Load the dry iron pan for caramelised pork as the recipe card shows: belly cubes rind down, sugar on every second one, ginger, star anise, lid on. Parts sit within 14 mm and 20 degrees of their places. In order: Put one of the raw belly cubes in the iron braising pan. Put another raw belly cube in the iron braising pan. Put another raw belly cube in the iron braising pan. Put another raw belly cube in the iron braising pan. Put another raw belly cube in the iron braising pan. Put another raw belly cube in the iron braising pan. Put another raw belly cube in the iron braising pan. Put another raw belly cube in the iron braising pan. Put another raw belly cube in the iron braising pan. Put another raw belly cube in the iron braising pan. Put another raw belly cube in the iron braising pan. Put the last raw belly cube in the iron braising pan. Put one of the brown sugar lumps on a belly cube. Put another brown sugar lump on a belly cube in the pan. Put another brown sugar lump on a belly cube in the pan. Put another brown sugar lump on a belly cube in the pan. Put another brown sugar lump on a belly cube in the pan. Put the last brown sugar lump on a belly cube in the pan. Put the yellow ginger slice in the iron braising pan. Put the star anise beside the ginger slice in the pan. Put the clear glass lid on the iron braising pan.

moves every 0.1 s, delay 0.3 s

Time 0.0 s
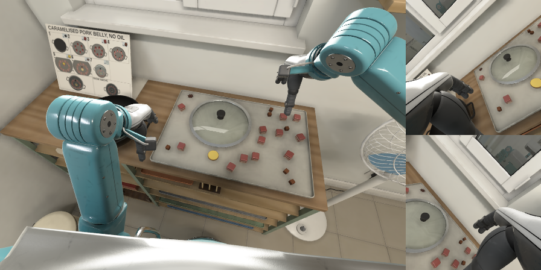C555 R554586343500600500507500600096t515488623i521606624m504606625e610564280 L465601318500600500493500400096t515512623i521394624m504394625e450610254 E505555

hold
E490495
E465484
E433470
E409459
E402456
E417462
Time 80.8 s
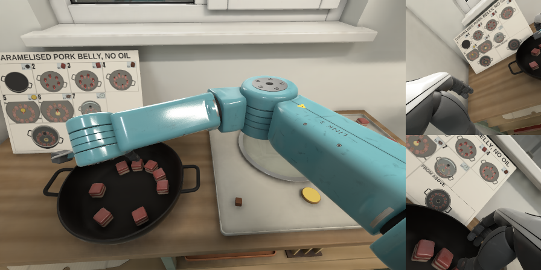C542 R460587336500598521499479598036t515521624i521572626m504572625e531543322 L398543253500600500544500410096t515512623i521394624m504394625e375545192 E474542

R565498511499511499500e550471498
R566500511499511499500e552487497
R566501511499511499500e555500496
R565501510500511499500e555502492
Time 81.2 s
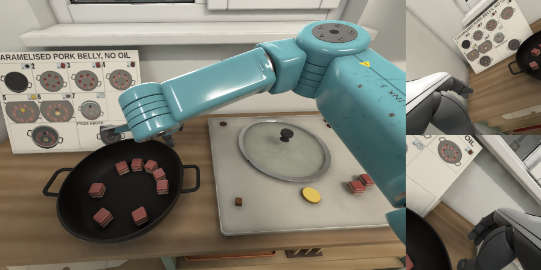C542 R485580341502598521513479597038t515520624i521574626m504573625e550524325 L398543253500600500544500410096t515512623i521394624m504394625e375545191 E474542

R565501509500510499500
R565500509500510499500
R565501509500511500500
R565501508500511500500
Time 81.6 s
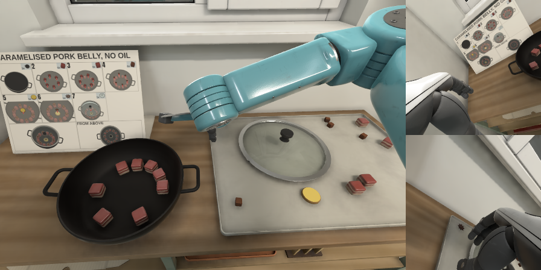C542 R513580346505598520528479594038t515520624i521574626m504573625e574522323 L398544253500600500544500410096t515512623i521394624m504394625e375545191 E474542

R565500507500510499500
R564500506500510499500
R564500506500510500500
R565500506500510500500
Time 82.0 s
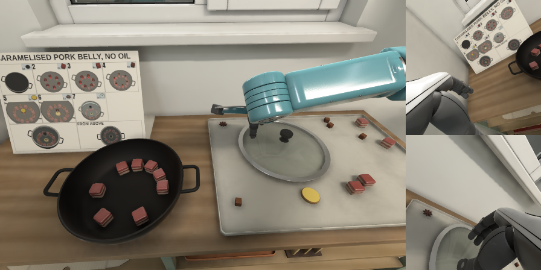C542 R541581350508598519542479589038t515520624i521574626m504573625e599528314 L398544253500600500544500410096t515512623i521394624m504394625e375546191 E474542

R565500506500511499500
R565500506500511499500
R564501505500510499500e521523460
R565500504500510500500e516524463
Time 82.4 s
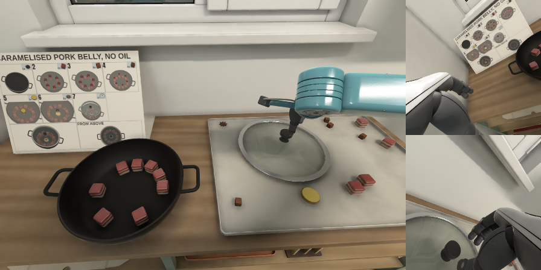C542 R568581353511598517554480582038t515520624i521574626m504573625e618537297 L398544253500600500544500410096t515512623i521394624m504394625e375546191 E474542

R564500504500510500500e512522467
R565500503501510499500
R565501502501510499500
R564503502500511499500
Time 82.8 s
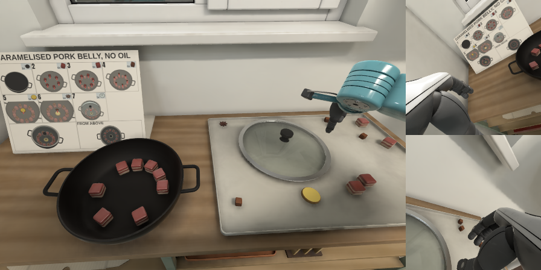C542 R596580355513598515566480573038t515520624i521574626m504573625e628546281 L398543253500600500544500410096t515512623i521394624m504394625e375545192 E474542

R563504502500511500500e502507487
R558507502501509500500e501508490
R549511501501507499500
R536513501500505499500
